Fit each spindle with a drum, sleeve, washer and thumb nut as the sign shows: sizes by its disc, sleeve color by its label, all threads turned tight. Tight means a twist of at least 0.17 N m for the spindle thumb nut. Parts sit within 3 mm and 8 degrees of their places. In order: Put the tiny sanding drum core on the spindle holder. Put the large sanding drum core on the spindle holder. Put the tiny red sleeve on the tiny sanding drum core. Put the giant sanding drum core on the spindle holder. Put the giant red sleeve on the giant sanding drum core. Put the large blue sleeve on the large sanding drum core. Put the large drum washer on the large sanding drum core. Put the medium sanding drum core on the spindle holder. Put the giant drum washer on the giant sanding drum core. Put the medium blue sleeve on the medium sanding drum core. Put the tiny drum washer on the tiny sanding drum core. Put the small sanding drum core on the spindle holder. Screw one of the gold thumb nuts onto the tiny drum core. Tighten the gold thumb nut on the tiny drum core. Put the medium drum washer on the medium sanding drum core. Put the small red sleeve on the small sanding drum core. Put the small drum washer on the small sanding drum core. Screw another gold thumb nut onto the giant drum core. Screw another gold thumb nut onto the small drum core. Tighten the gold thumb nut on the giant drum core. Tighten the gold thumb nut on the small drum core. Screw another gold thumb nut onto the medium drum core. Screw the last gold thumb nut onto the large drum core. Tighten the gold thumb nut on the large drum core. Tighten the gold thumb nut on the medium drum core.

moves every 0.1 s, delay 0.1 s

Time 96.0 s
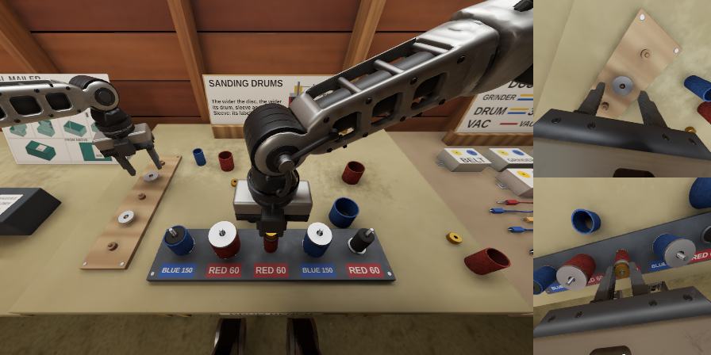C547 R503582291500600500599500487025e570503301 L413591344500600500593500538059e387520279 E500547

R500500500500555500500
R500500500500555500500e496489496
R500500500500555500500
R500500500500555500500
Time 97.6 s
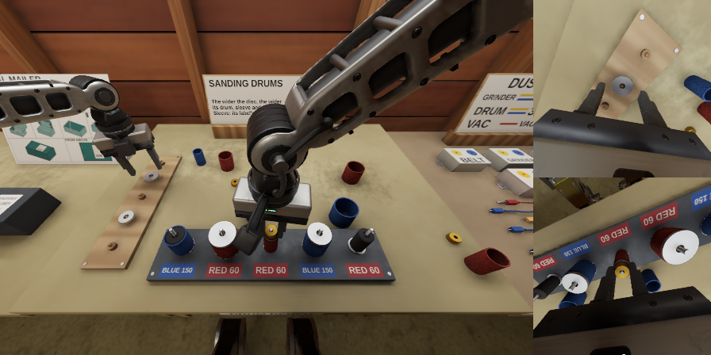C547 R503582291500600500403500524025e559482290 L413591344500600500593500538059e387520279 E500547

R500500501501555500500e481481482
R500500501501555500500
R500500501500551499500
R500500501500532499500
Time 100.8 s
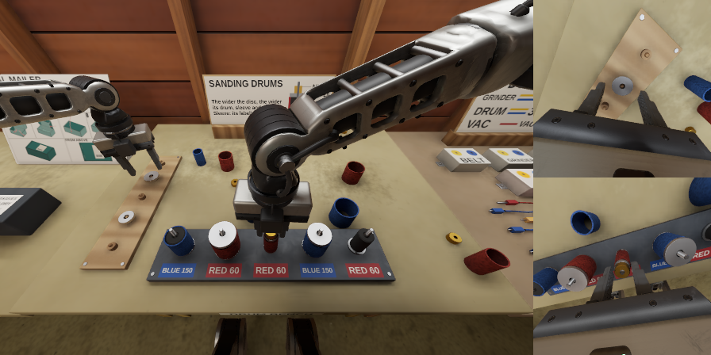C547 R503582291500600500599500515033e571506302 L413591344500600500593500538059e386520279 E500547

R500500500500446500500
R500500500500446499500
R500500500500449500500e500505501
R500500500500468500500
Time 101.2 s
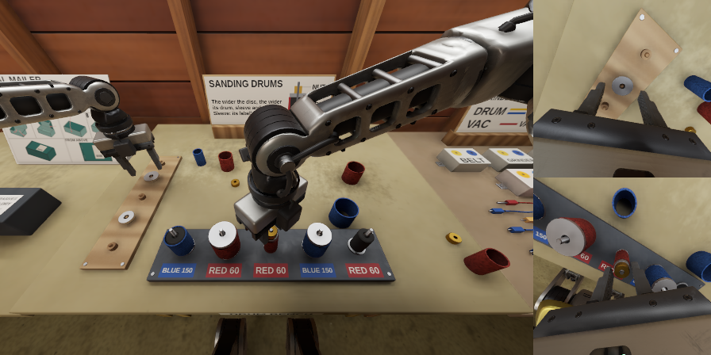C547 R503582291500600500559500581033e571509302 L413591344500600500593500538059e386520279 E500547

R500500500500488500500
hold
R500500500500500500481
hold
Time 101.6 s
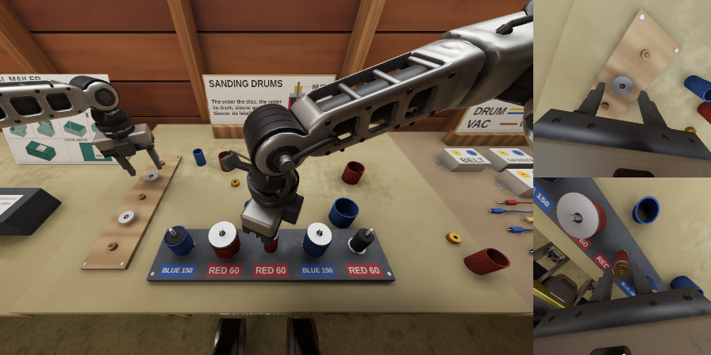C547 R503582291500600500542500591030e571509302 L413591344500600500593500538059e387520279 E500547

hold
hold
R500500500500504500500
R500500500500523500500
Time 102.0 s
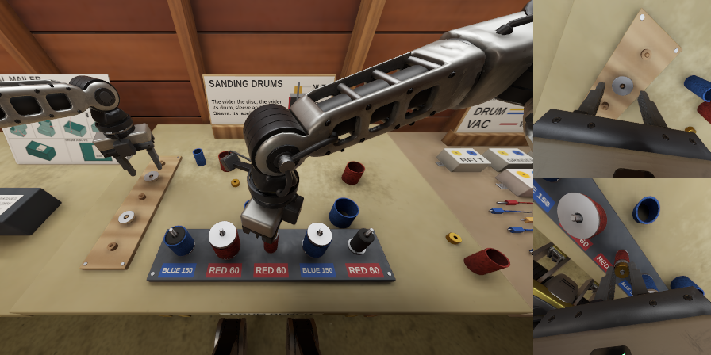C547 R503582291500600500542500591024e572509302 L413591344500600500593500538059e387520279 E500547

R500501500500543500500
R500501500500553500500e498492498
R500500500500555500500
R500500500500555500500
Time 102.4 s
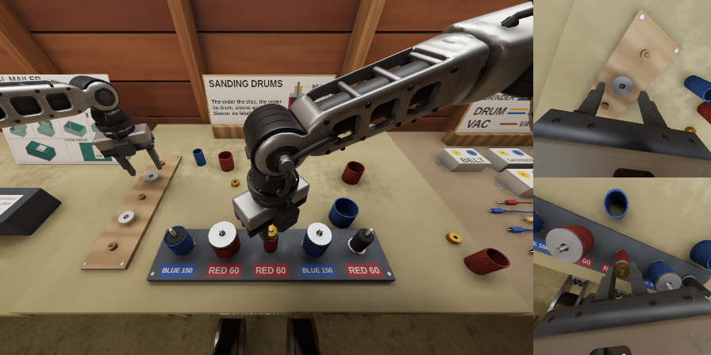C547 R503582291500600500587500549024e571507302 L413591344500600500593500538059e387520279 E500547

R500500500500555500500e497491497
R500501500500555500500
R500501500500555500500
R500500500500555500500e496490497
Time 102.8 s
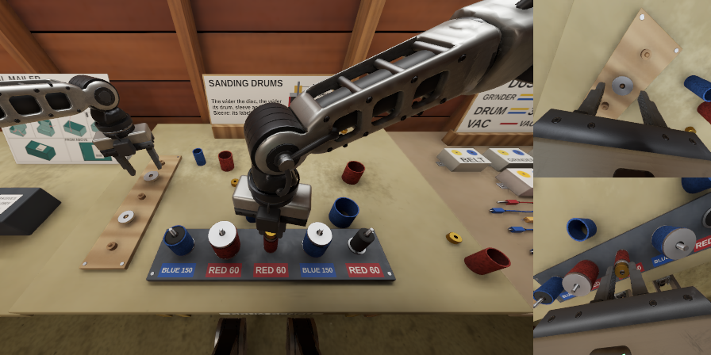C547 R503582291500600500595500470024e570503301 L413591344500600500593500538059e386520279 E500547

R500500500500555500500
R499500500500555500500
R499500500500555500500e494489496
R499500500500555500500
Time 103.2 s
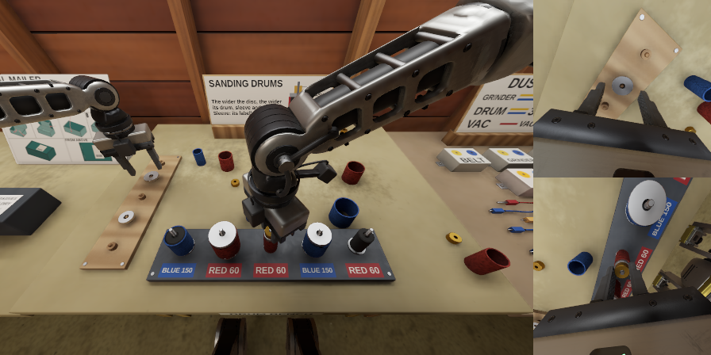C547 R503582291500600500535500406024e568498299 L413591344500600500593501538059e386520279 E500547

R499500500500555500500
R499500500500555500500e492487494
R499500500500555500500
R499500501500555500500
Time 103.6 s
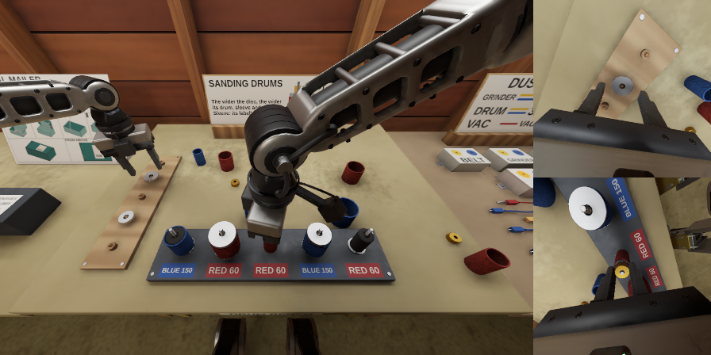C547 R503582291500600500465500406024e566494298 L413591344500600500593501538059e386520279 E500547

R499500501500555500500
R499500501500555500500e491485492
R499500501500555500500
R500500501500555500500
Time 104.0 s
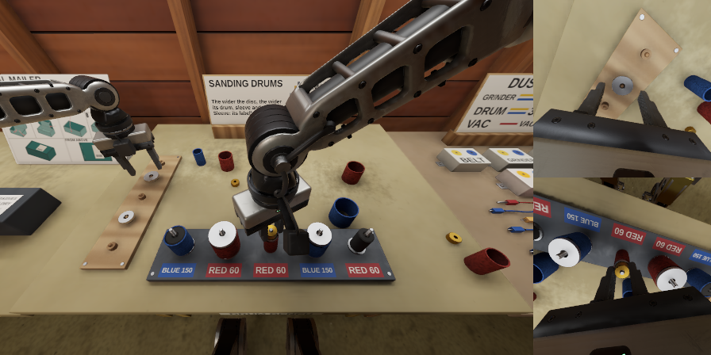C547 R503583291500600500405500470024e562487294 L413591344500600500593500538059e386520279 E500547

R500500501500555500500
R500500501500555500500
R500500501500555500500
R500500501500556499500
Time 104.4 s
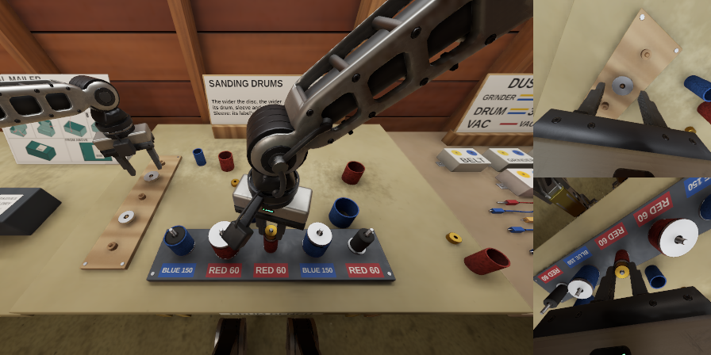C547 R503583290500600500408500540024e559482291 L413591344500600500593500538059e387520279 E500547

R500500501500556499500e481482483
R500500501501555500500
R500500500501551500500
R500500501500534500500
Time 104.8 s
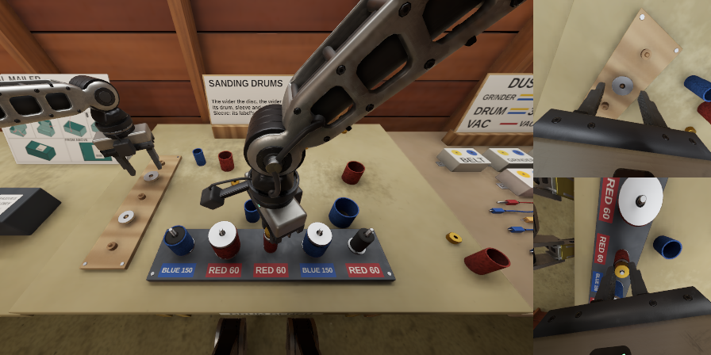C547 R503583291500600500464500593024e552475284 L413591344500600500593500538059e387520279 E500547

R500500501
R500500501500503500500
hold
R499500501500497500510
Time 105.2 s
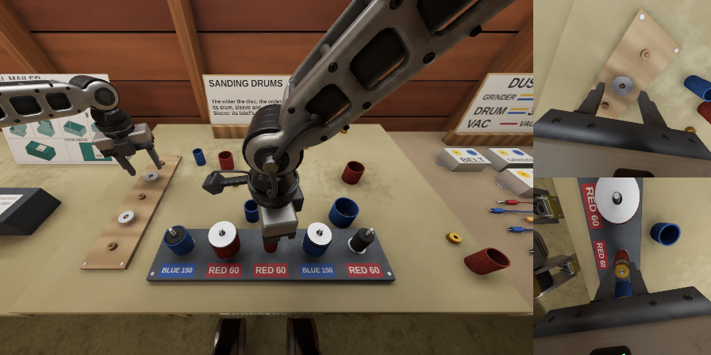C547 R503583291500600500484500599024e549473281 L413591344500600500593500538059e387520279 E500547

R499500500500478500508
R500500500500456500500
R501500500500446500500
R500500500500445500500
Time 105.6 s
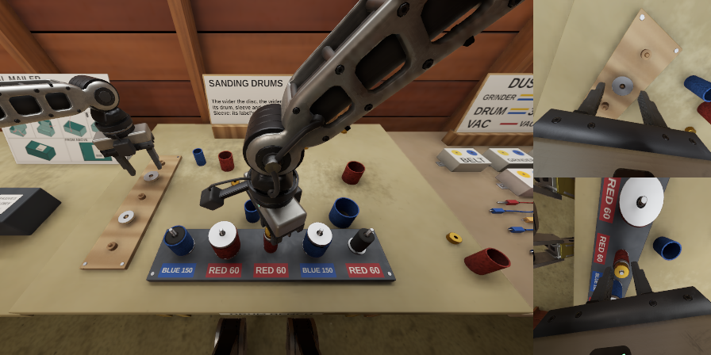C547 R503582291500600500437500577032e554477286 L413591344500600500593500538059e386520279 E500547

R500501500500445500500
R500501500500445500500
R500500500500445500500
R500500500500449500500
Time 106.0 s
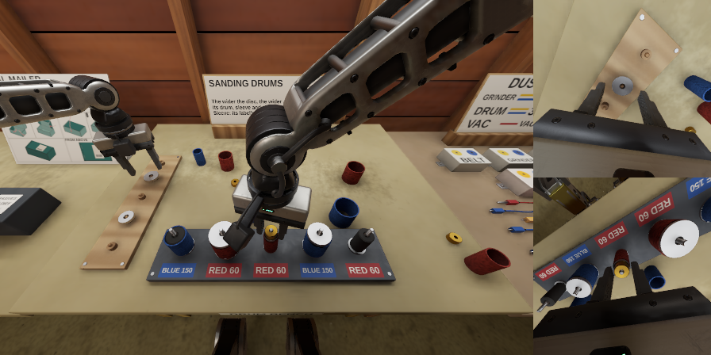C547 R503583291500600500401500517032e559482290 L413591344500600500593500538059e386520279 E500547

R500500500500468500500
R500500500500488500500
hold
R500500500500500500482
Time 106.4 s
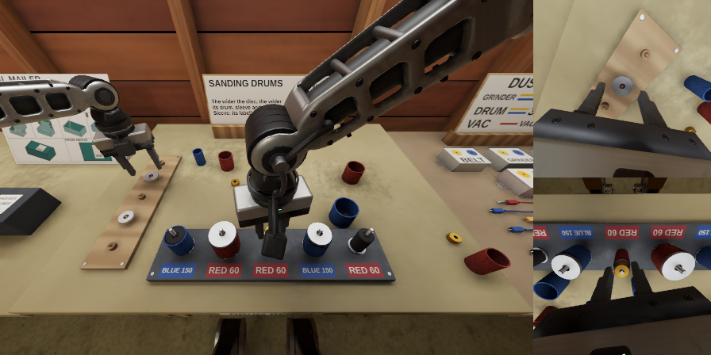C547 R503583291500600500402500478032e562487294 L413591344500600500593500538059e387520279 E500547

hold
hold
hold
R500500500500503500500
R500500500500517500500
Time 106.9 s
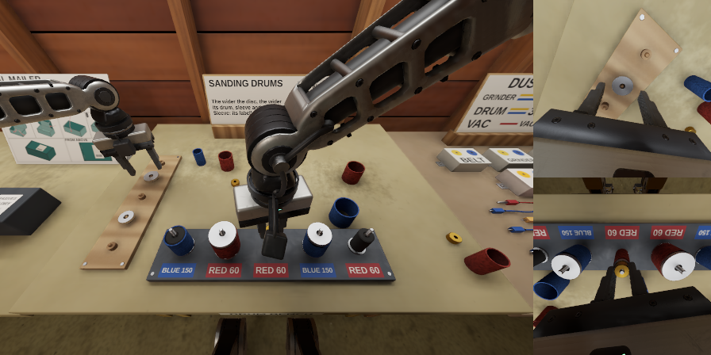C547 R503583291500600500402500478023e562486293 L413591344500600500593500538059e386520279 E500547

R500500499500532500500
R500500499500540500500
R500500500500539500500
R500500501500529500500
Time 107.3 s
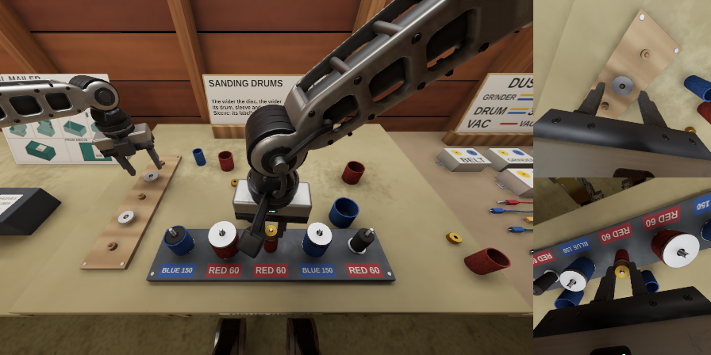C547 R503583291500600500401500515025e560484292 L413591344500600500593500538059e386520279 E500547

R500500500500518500500
R500500500500509500500
R500500500500505500500
R500500500500503500500
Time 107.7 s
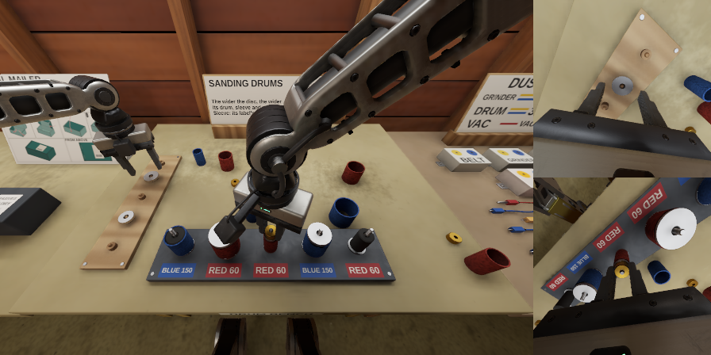C547 R503583291500600500410500544023e558481290 L413591344500600500593500538059e387520279 E500547

hold
hold
R500500500500501500513 L500508500
L500516500
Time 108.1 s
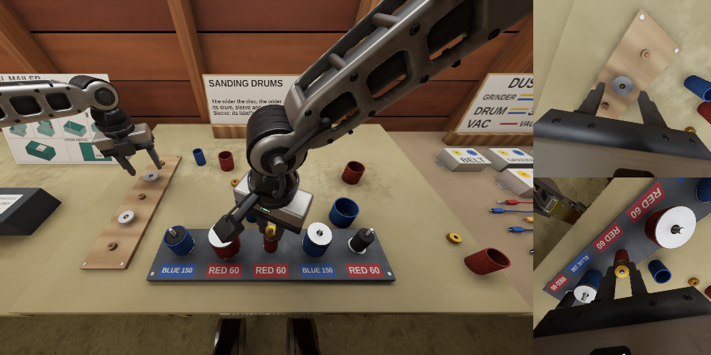C547 R503583291500600500411500545023e558481290 L413591344500600500593500538059e387520279 E500547

L500517500
R500498500 L500513500
R501490500 L500507500
R506482500 L500503500501500500479
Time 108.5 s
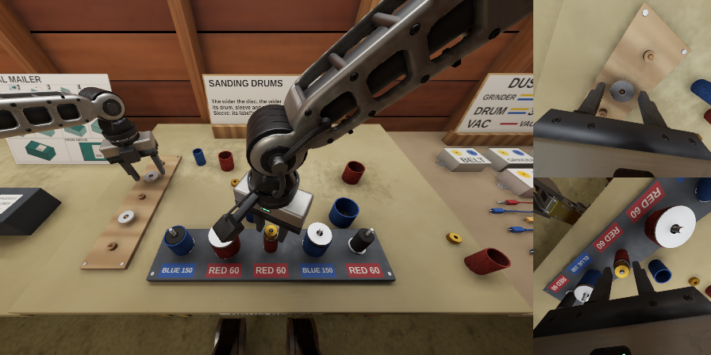C547 R503582291500600500411500546036e559480289 L413598344500600499593501538059e387523280 E500547

R521478500
R537480500500500500503
R549488501
R555498501
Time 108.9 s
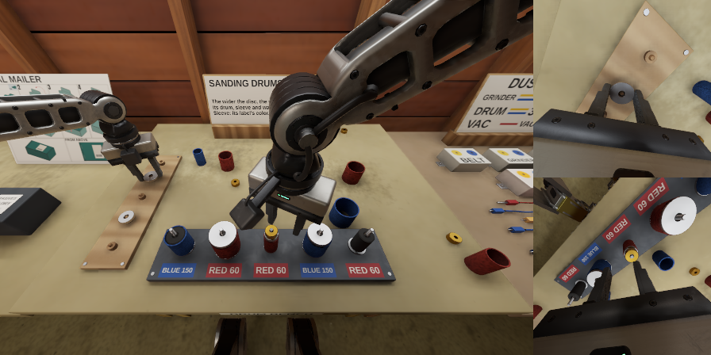C547 R511574291500600500411500546039e570478285 L413598344500600500593500538041e387523280 E500547

R556502500
R557502500500500499505e566527478 L500498500
R557502500e572544475 L501492498
R558504499e570555467 L504485495
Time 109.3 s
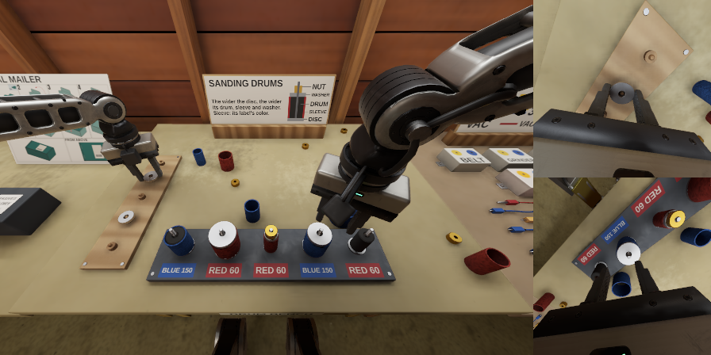C547 R535574291500600500411500546044e597483275 L413598344500600500593500538041e387523280 E500547

R557503498e561560458 L512482485
R557503497500500499504e551564449 L521482473
R558503495e538562443 L527482466
R558503494e527560441 L529482463
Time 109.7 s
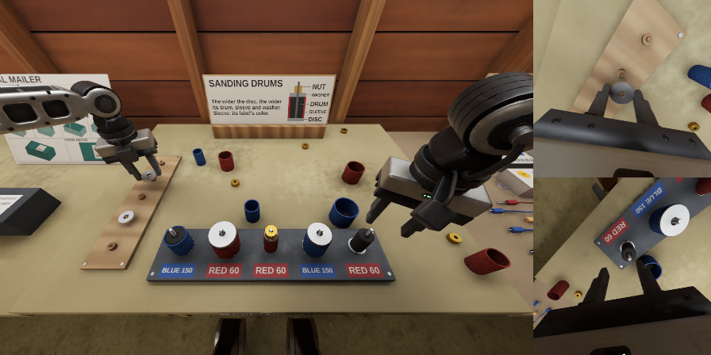C547 R562575289499600500411499546048e627515250 L420590336500600501593500538041e383519274 E500547

R558502493 L530482462
R558503491500500499504 L530482462
R557502491500500499500 L530481462
R557503491 L530482462e500490496
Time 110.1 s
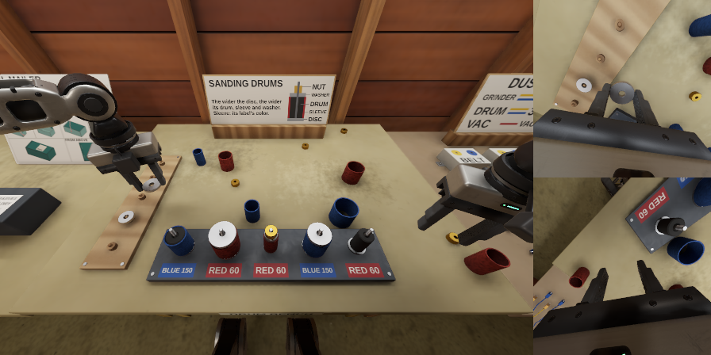C547 R583576286499600501411499546052e630532231 L431583322500600501593500538041e381518270 E500547

R557504490e492519462 L530482462
R554507491500500499503e493505466 L530482463
R544514493e495494473 L529483463
R531521496 L527486465
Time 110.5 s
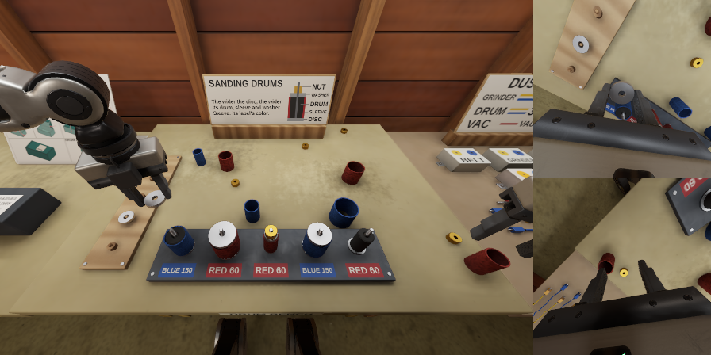C547 R609579281499600500411499546055e627539212 L445574303500600501593500538041e382512270 E500547

R517519498 L523495471
R506514499 L518504478
R501508500 L511510487
R500504501 L505511495
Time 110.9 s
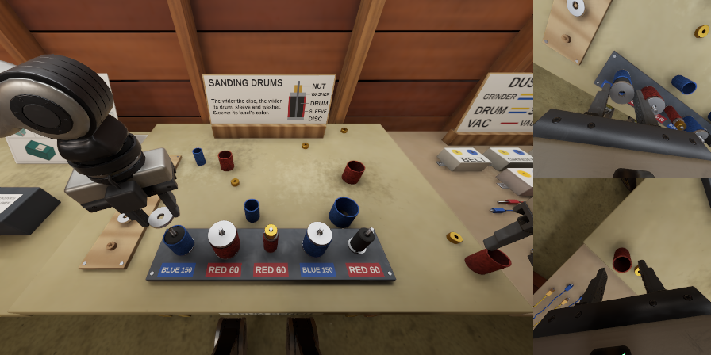C547 R615586280500600500411500546055e626539209 L454573292499600501593500538041e385510273 E500547

L501508499
R500500500 L500504500
hold
L500501500
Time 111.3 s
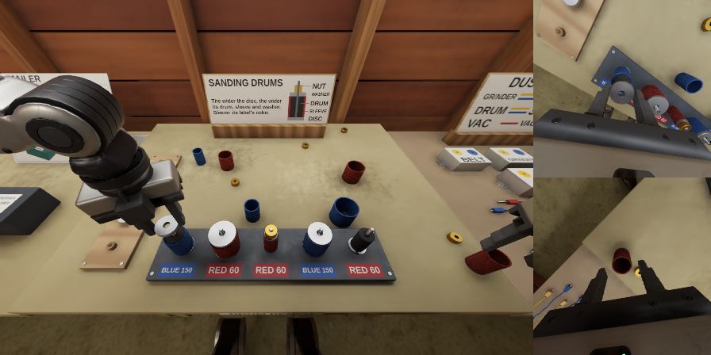C547 R615586280500600500411500546055e626539209 L454576291500600500593500538041e385511274 E500547

hold
hold
hold
R500508500 L500506501
R500516501 L499511501
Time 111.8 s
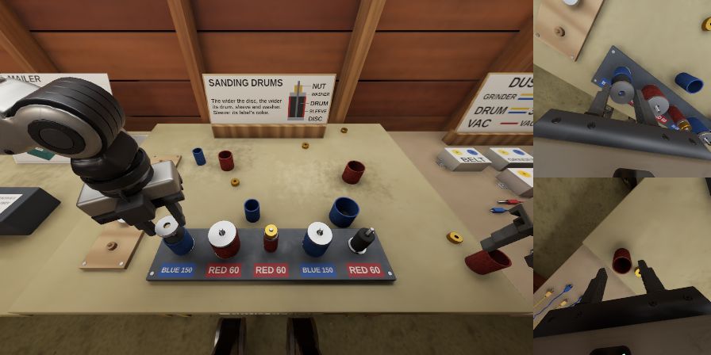C547 R615586280500600500411500546055e626539209 L454576291500600500593500538041e385511274 E500547

R500521500 L499514501
R500522500 L500514500
R500519500 L500514499
R500514501e500501501 L500512500
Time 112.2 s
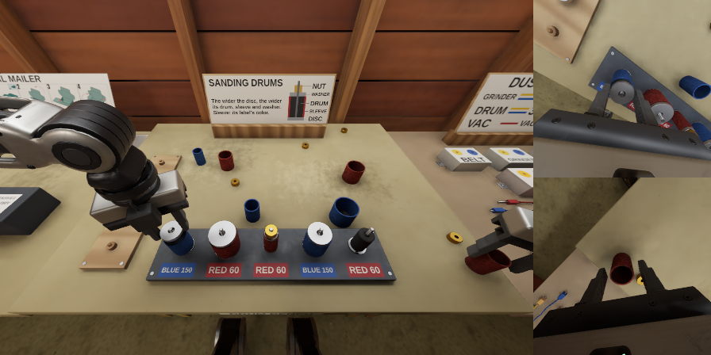C547 R615595280500600500411500546055e626538209 L454582291500600500593500538041e385513275 E500547

Re499504501 L500507500
R500502500
hold
R500500500500500500479 L500501500499500500512
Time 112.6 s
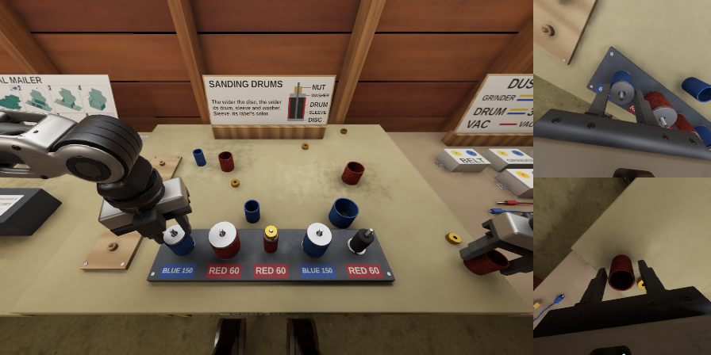C547 R615599280500600500411500546055e626539209 L454585291500600500593500538041e385515276 E500547

hold
L500501500500500500500
hold
hold
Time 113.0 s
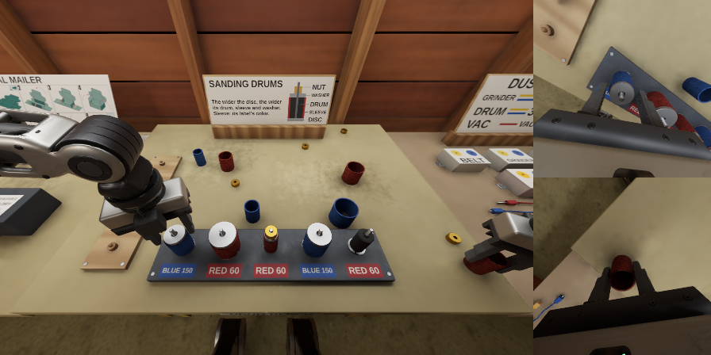C547 R615599280500600500411500546037e626539209 L454586291500600500593500537053e385515276 E500547

hold
L500498500
L499491500499500499500
R499499500 L497483500498500499500
R496493500 L488478505495500498500
